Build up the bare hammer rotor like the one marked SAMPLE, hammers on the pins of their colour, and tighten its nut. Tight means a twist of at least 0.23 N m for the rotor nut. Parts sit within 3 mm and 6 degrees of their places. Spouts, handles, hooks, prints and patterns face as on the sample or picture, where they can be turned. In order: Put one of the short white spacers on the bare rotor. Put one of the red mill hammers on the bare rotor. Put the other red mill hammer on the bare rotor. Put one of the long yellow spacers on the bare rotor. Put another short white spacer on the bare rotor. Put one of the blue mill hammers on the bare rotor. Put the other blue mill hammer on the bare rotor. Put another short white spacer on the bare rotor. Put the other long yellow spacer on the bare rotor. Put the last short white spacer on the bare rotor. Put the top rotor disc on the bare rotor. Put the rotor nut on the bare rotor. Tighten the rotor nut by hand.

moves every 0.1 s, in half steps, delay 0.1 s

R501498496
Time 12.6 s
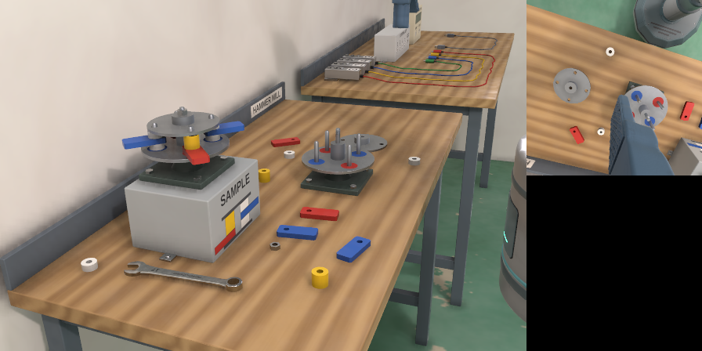C524 R569562570500600500459500409090e609457493

R501502496
R501516496e498520502
R500532498e500538502
R501548496e497550503
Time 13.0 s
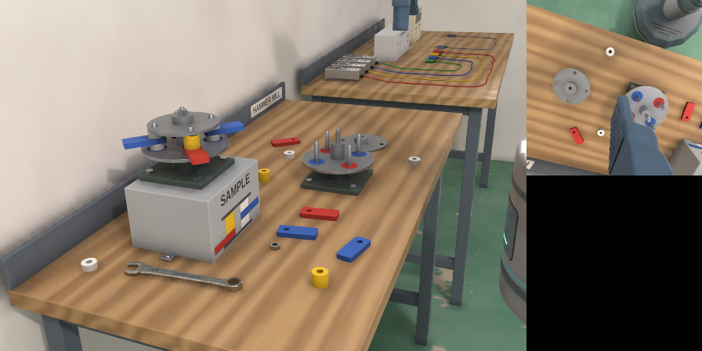C524 R569563570500600500459500409090e609458493

R500552498e497548505
R503550497e497546505
R503542497e500544502
R501538496e500544500
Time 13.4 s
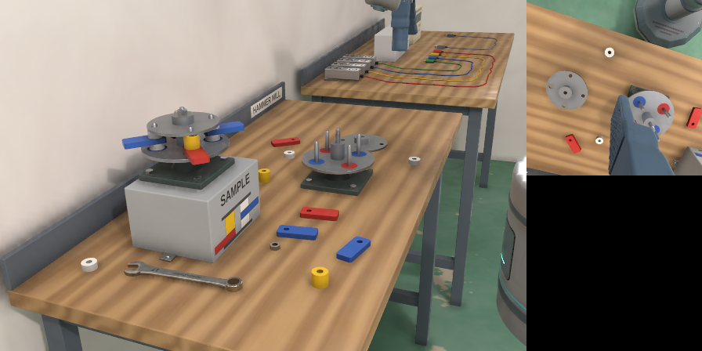C524 R569574570500600500459500409090e609467494

R501532496e500544500
R500520498e500536498
hold
hold
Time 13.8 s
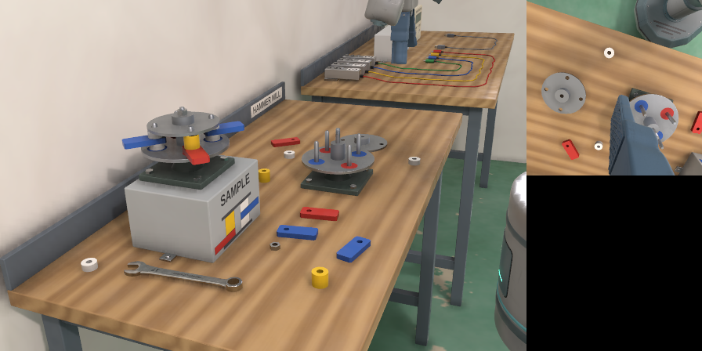C524 R569581570500600500459500409090e609476493

hold
hold
R503504497502502500460
R507528497503508503460
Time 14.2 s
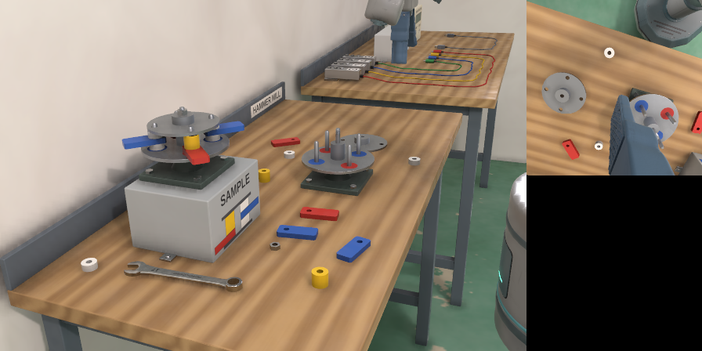C524 R569581570500600500459500409090e609476493

R511554496507518506460
R514574501519534514460
R514580503534548524476
R514580503538556531500
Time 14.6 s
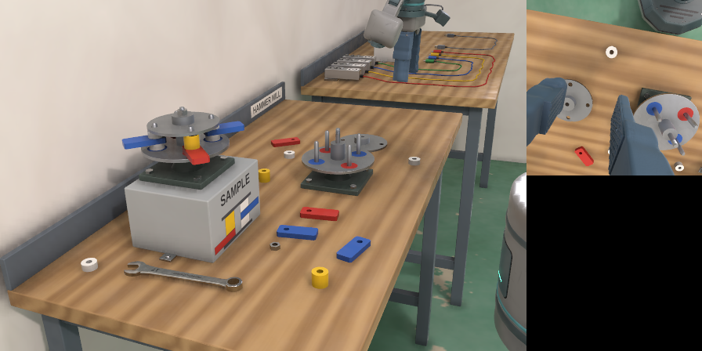C524 R571593570495599509444505417048e610476493

R514580503538556535500
R513580505535556538500
R516582503532554540500
R518584502528552539500
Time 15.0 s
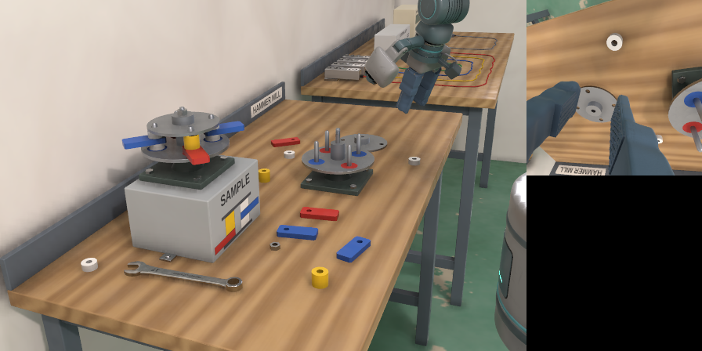C524 R573608571482592535418506443037e611476493

R516586501523546538500
R515576499513530527500
R511560496503516513500
R507532495
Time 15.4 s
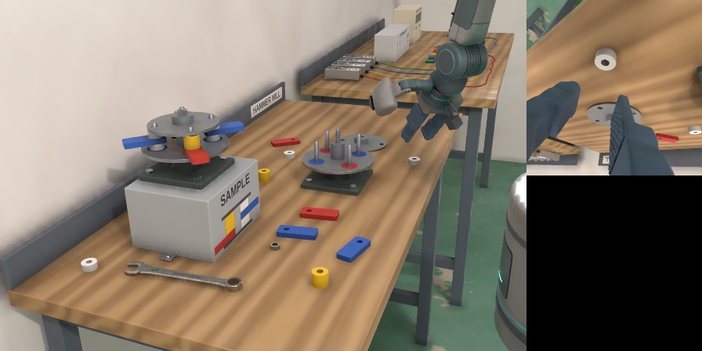C524 R577627572476580555405490472037e605483507

R503512497
hold
hold
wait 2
R500496498
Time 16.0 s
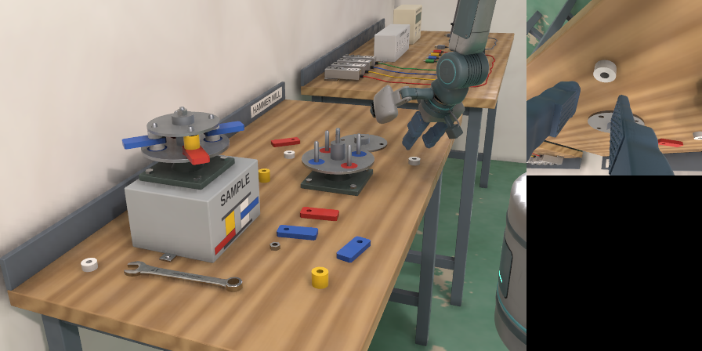C524 R577630572476580555404490473037e604486511

R501494496
hold
hold
hold
R500510500
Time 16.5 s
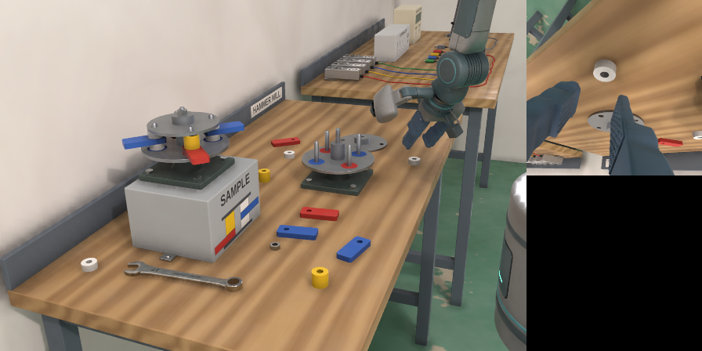C524 R577629571476580555404490473037e604486510

R500524502
R500534502
R500532500
R500528498
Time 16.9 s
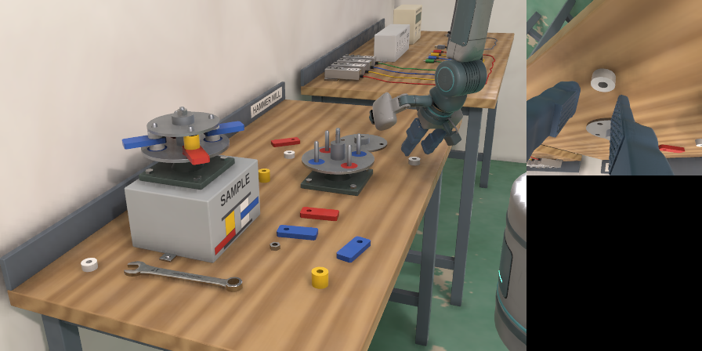C524 R577635572476580555404490473037e602489515

R500522498
R502514498
R504506499
hold
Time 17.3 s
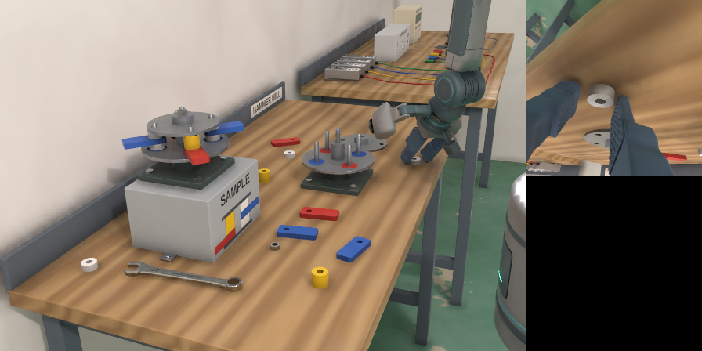C524 R577639572476580555404490473037e600494519

hold
R500496498500500500476
R502496498
hold
hold
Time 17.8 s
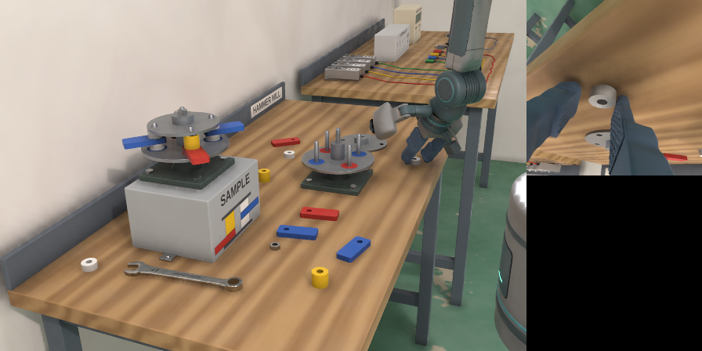C524 R577639572476580555404490473029e600494519

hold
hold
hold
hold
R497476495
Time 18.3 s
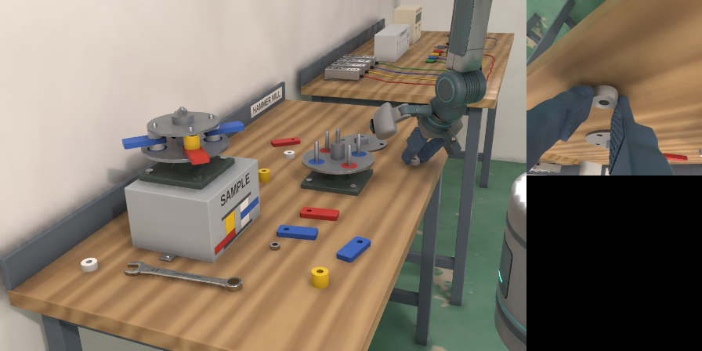C524 R577639572476580555404490473023e600494519

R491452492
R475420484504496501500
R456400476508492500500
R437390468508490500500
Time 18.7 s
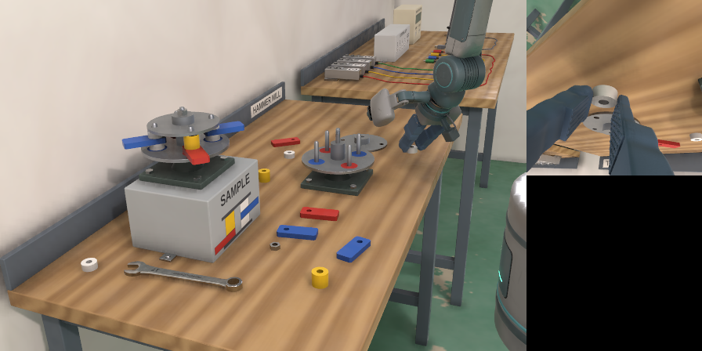C524 R574628571475579556405490471025e602487512

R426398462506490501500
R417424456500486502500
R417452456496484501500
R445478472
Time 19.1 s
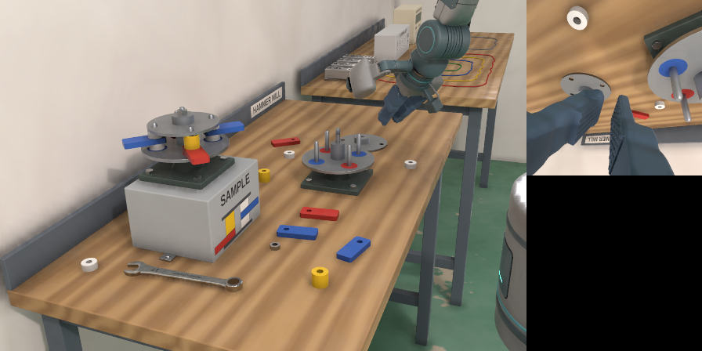C524 R561611564471578556407491465013e604477492

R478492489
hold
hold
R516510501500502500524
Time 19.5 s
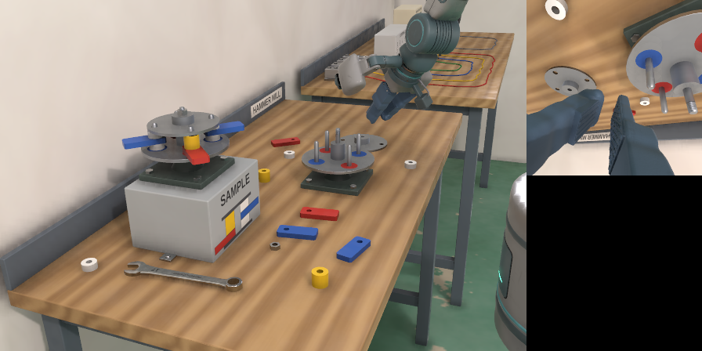C524 R554609561469578554408490461013e603476488

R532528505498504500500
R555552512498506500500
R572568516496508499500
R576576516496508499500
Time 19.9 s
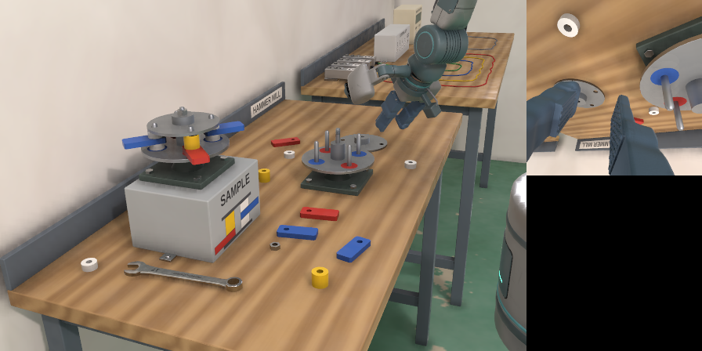C524 R559614562470579554408490463037e603478493

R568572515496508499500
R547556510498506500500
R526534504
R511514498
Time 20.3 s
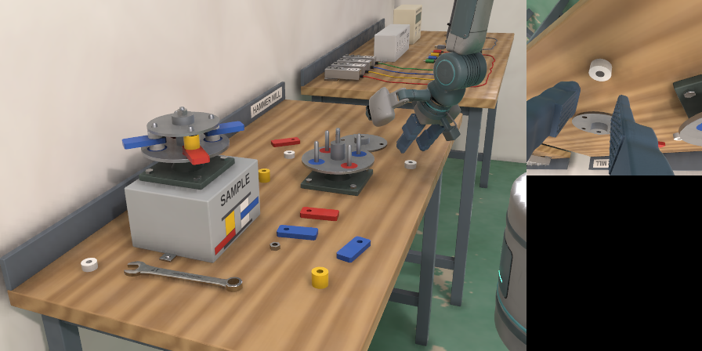C524 R572629566473581552406489468037e602485508

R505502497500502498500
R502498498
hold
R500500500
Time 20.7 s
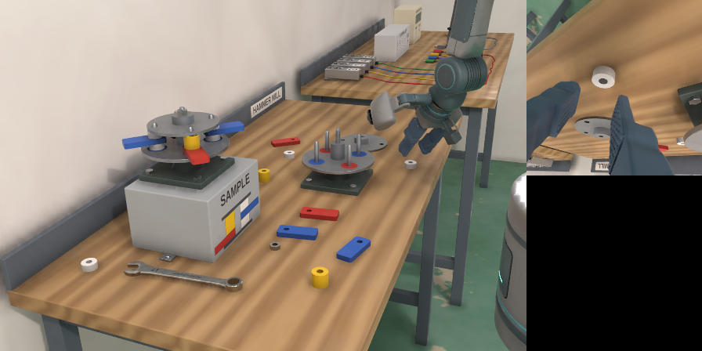C524 R574631566474581553405490469037e601487510

R500514502
R499528506
R499534506
R500530502
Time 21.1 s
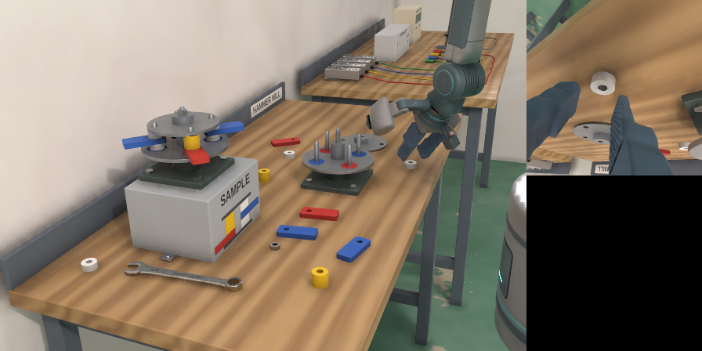C524 R573634567474581553405490469037e600489513

R502518498
R504506499
R504500499
hold
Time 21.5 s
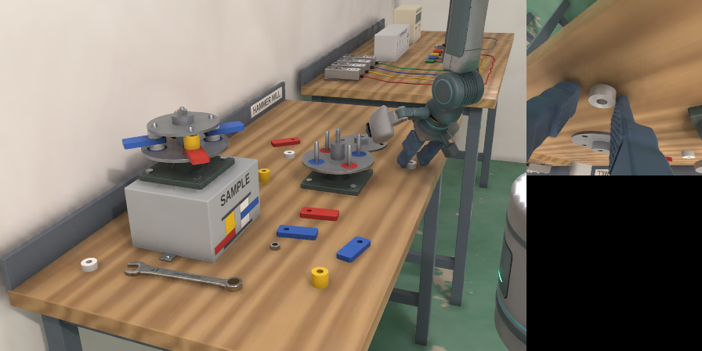C524 R574639567474581553405490469037e598493517

hold
R500496498500500502476
hold
R502498498
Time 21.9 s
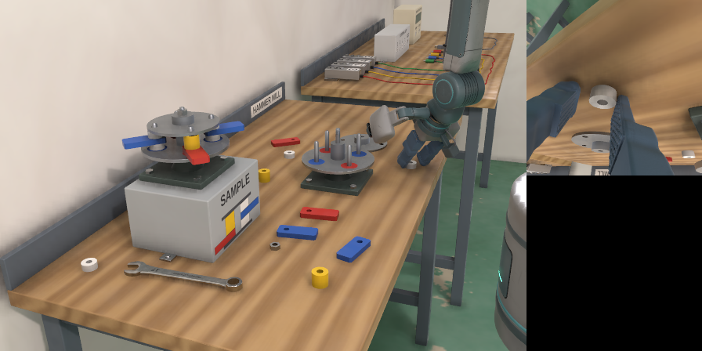C524 R574639567474581553405490469037e598493517

hold
hold
hold
hold
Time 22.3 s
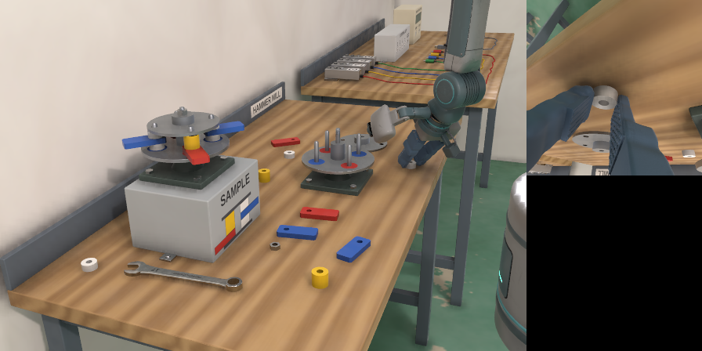C524 R574639567474581553405489469023e598493518

hold
R499478496
R493454494502500500500
R478422489506498499500
R461402481508494500500
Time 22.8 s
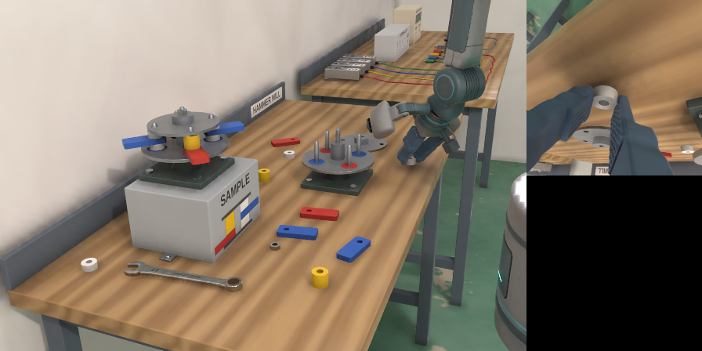C524 R573635567473581553405489469023e599490514

R444392476508492500500
R434396474506490501500
R426420472500490500500
R421446469496488501500
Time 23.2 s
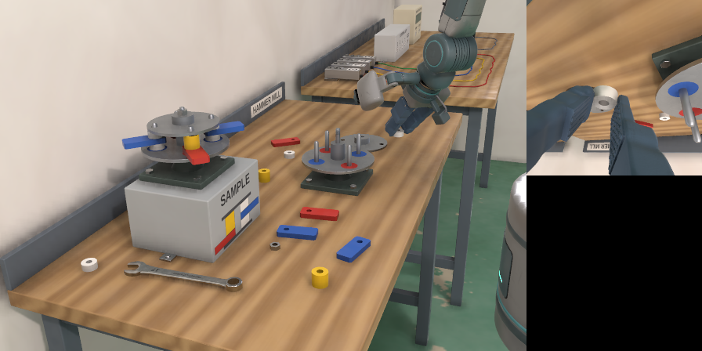C524 R563615563471578556407492464023e603478494

R413474465492486500500
R415490465492484500500
R436506472494488501500
R465512482
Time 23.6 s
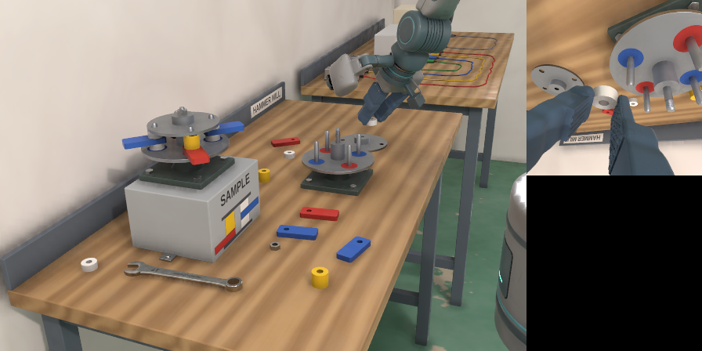C524 R546609557467580550410490457023e601476487

R488508491
hold
R502498498500498500500
hold
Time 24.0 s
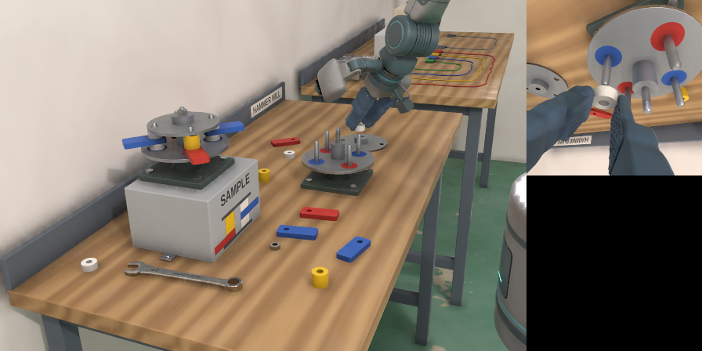C524 R541611555466581548412489455023e598477488

hold
hold
R502502498502500500500
R504506501502500498500
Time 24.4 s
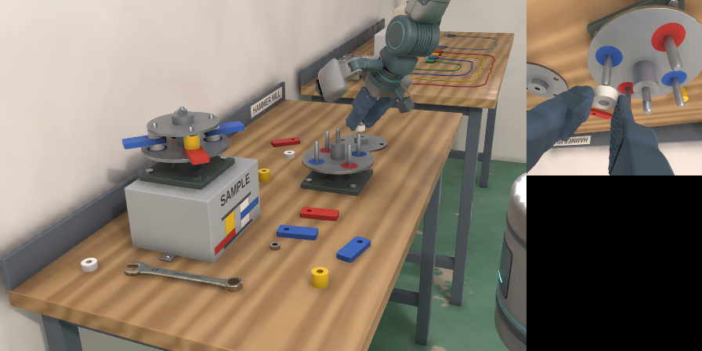C524 R541611555465581548412489454023e598477488

R502508500502500498500
R500508500
R500508498
R503508497
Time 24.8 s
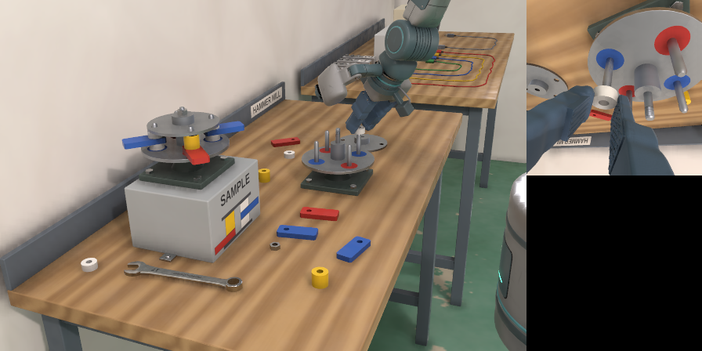C524 R542613556466581549412491454023e597478489

R503508497
R502508498
R500508498
R500508498
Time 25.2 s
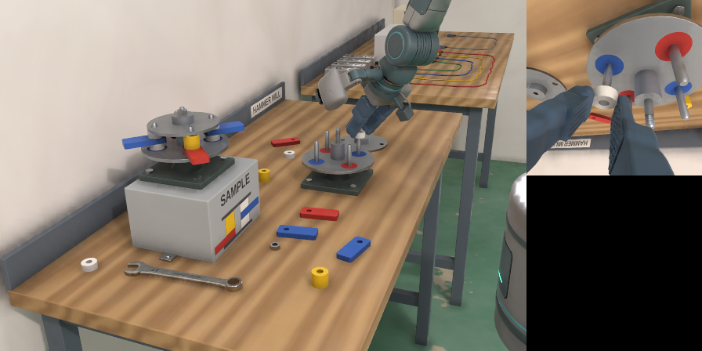C524 R542615555466581548412490454023e595479491

R502510498
R502510498
R502508498
R500508498
